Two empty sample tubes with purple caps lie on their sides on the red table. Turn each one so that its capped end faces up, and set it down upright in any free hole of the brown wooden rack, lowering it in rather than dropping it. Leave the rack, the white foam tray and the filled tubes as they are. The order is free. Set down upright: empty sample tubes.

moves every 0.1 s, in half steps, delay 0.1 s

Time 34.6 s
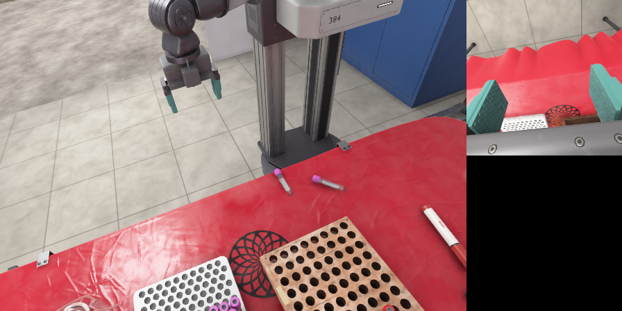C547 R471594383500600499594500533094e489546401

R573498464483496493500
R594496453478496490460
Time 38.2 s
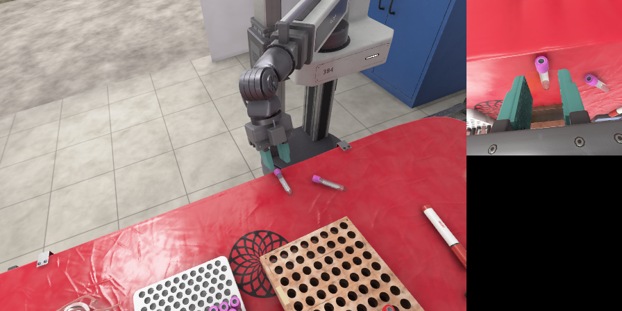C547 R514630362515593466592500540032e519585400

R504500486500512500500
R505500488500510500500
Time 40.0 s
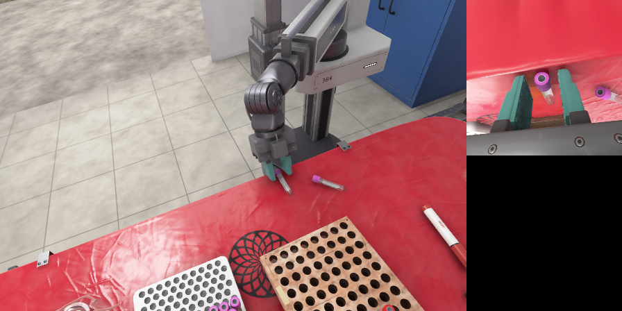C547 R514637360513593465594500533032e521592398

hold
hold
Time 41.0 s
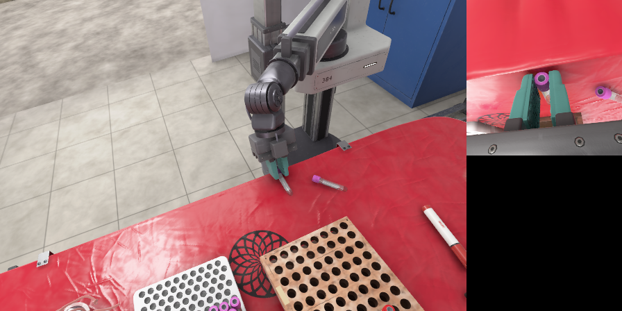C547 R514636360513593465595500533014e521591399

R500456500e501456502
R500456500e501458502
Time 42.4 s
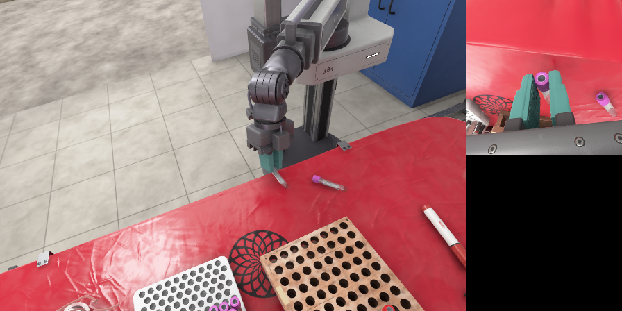C547 R509630360493596473579522557014e524584395

R480496492508472533500
R480494490510474530500
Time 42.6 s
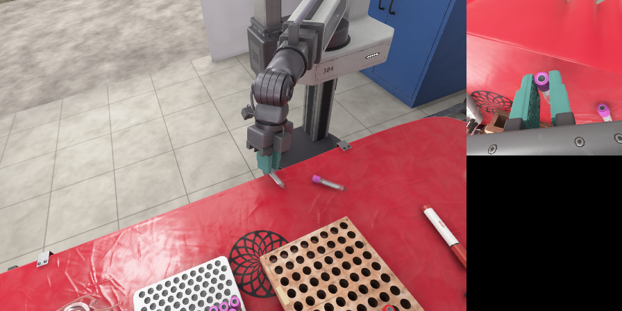C547 R507630359485596475571529564014e525584394

R481492487510474530500
R482490485508472531500
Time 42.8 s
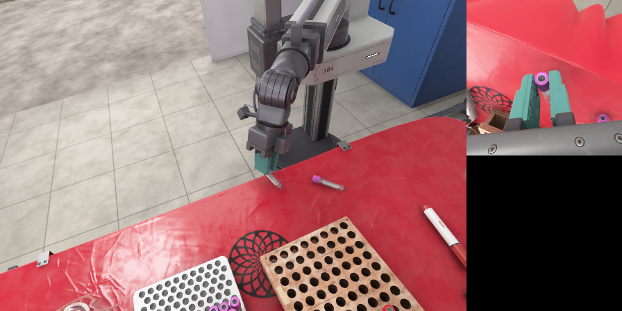C547 R505629358477594476562533571014e526583392

R484490482508472531500
R485488480508472531500
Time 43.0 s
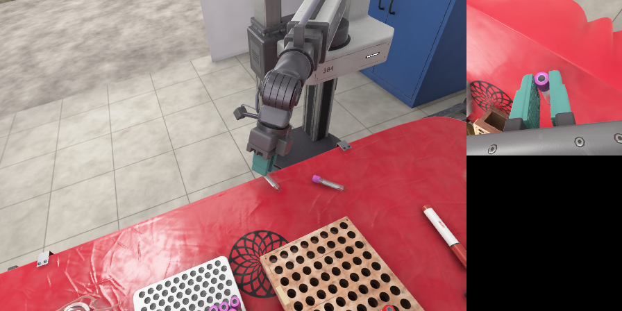C547 R503628357470592476551537578014e528584391

R488484475508474533500
R489482472508474533500
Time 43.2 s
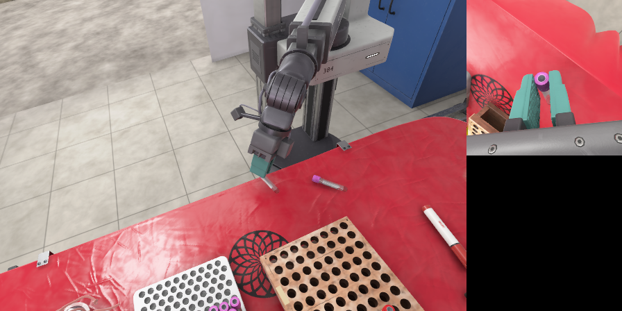C547 R502627354462589476540539583014e530584389

R492480469508474531500
R492480467508472531500
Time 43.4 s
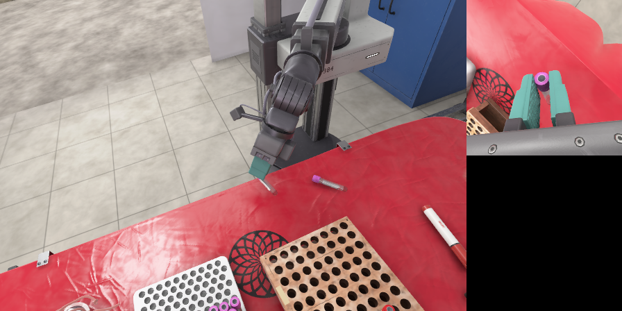C547 R501625351455586475528540587014e532584387

R497476463508472531500
R500476462508472531500
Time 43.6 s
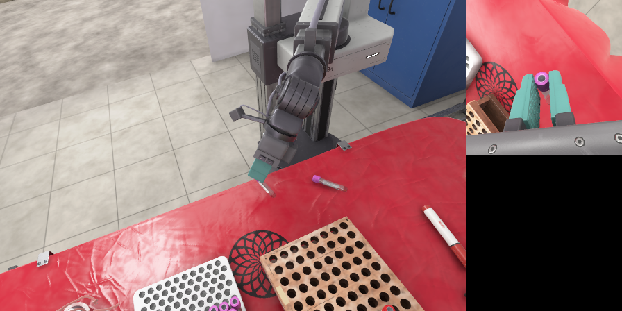C547 R500623348449581473515540590014e533584385

R504474459508474531500
R507474456510474532500
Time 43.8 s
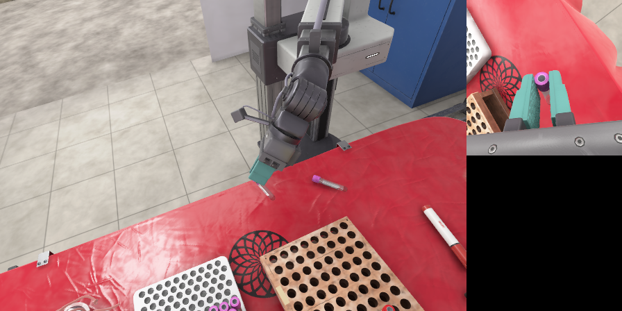C547 R501621344443577470503538592014e536584383

R509472451508472531500
R515472447508472531500
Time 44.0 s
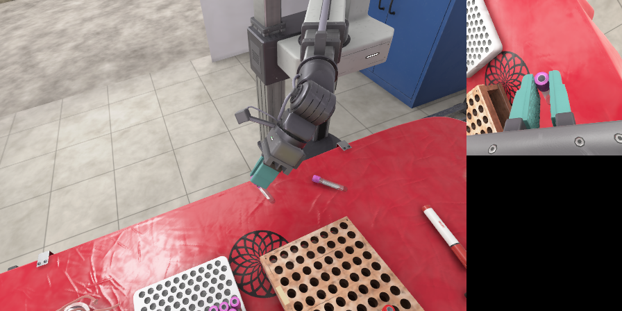C547 R502619340438572467491535593014e538584380

R518470446508472531500
R523470442508472533500
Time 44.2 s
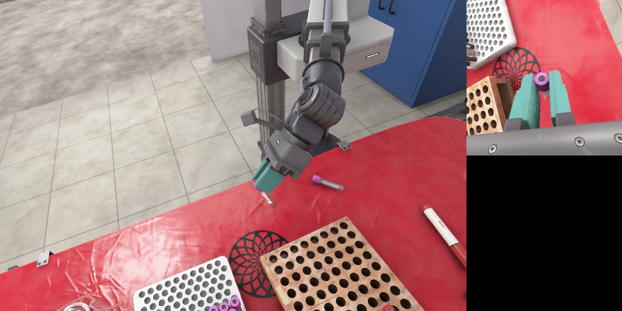C547 R503616334434566463479531593014e541584377

R529468438508472531500
R534468435508472531500
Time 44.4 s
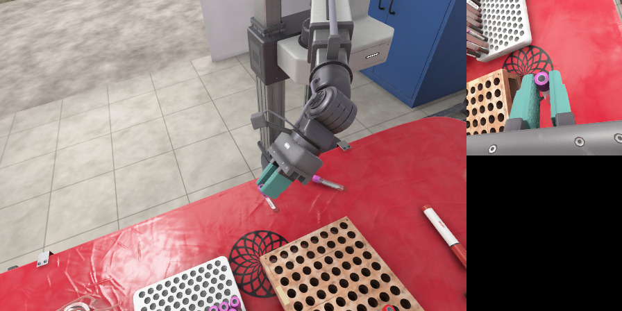C547 R506613329431560459467525591014e544584373

R541468430508472531500
R544468429508472531500
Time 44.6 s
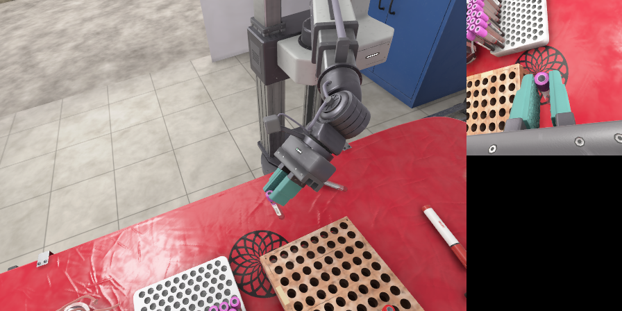C547 R509610322429554454457518588014e548584369

R553468422508472531500
R557470421508472531500
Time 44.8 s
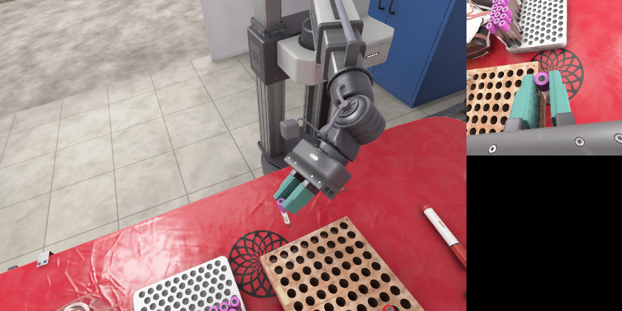C547 R514607315429548449447511584014e552584365

R551474431506478525500
R542480449504484520500
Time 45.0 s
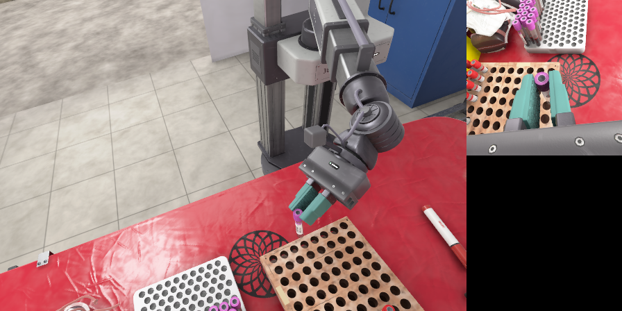C547 R520604308429543445440503580014e556584360

R524490471503490510500
R511496488
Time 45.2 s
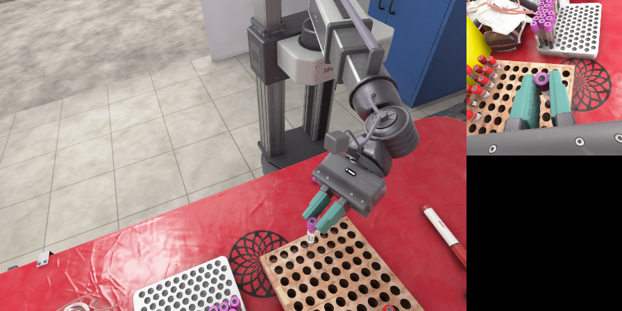C547 R523603304429540442437500578014e558584357

hold
R500500500500500500500
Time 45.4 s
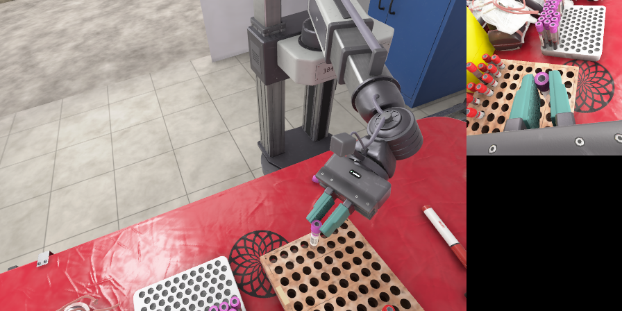C547 R523603304429540442436500577014e559584357

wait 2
R497500499
R496500499
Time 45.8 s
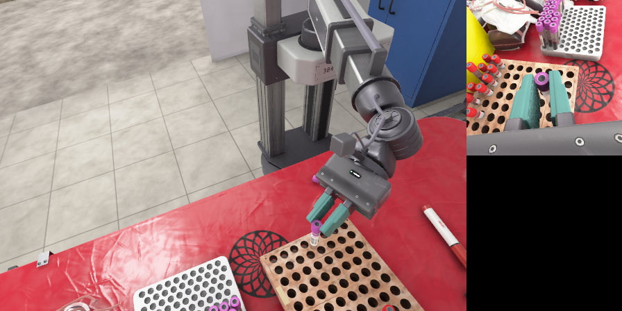C547 R523603304429540442436499577014e558584357

hold
hold
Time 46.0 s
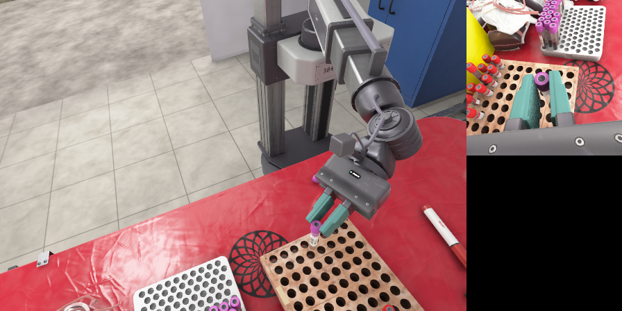C547 R522603304429540442436499577014e558584357

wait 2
R500508500e500510500
R500526500e500526500
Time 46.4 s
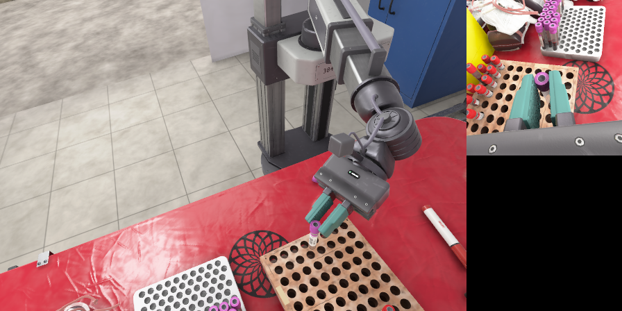C547 R522603304429540442436499577014e558584357

R500544500e500542500
R500558500e499550498
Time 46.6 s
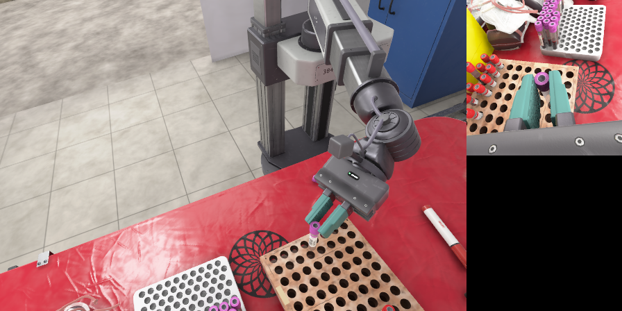C547 R522606304429540442436499577014e558588357

R500562500e499552498
R500560500e499550498
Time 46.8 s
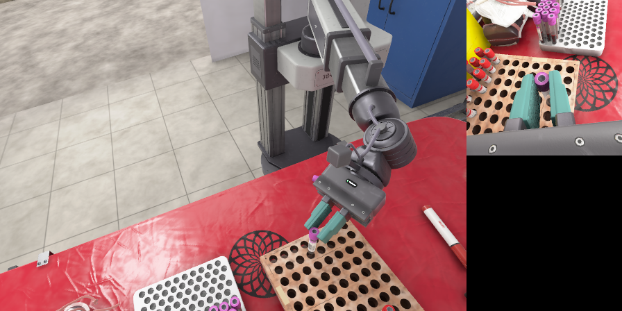C547 R522612304429541442436500577014e558593357

R500552500e500550500
R500538500e503544501
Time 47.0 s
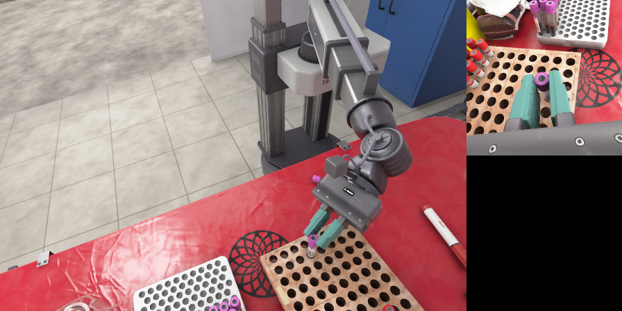C547 R522617304430541442436500577014e558598357

R500520500
hold
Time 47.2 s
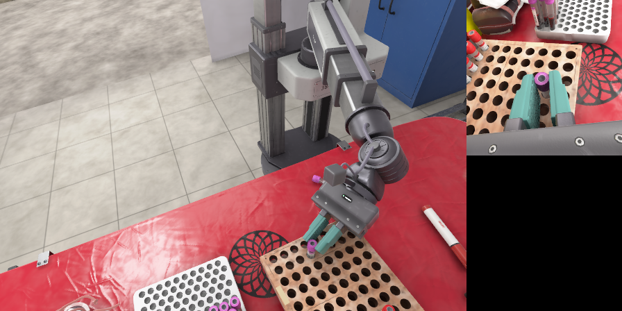C547 R522620304429540442436499577014e558601357

hold
hold
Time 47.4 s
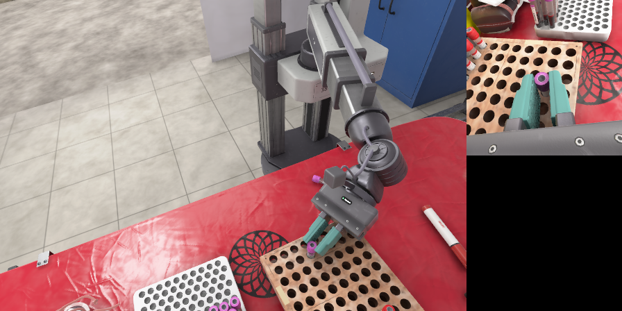C547 R522620304429540442436499577014e558601357

R500500500500500500517
hold
hold
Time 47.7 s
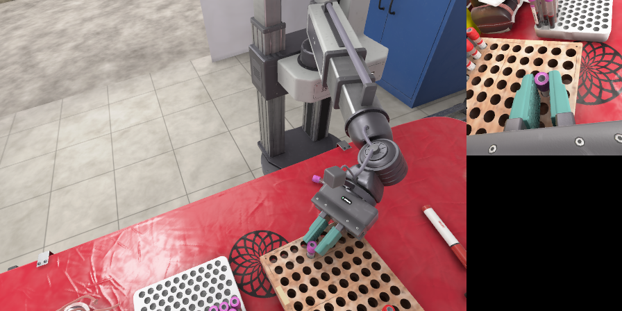C547 R522620304429540442436499577014e558601357

hold
hold
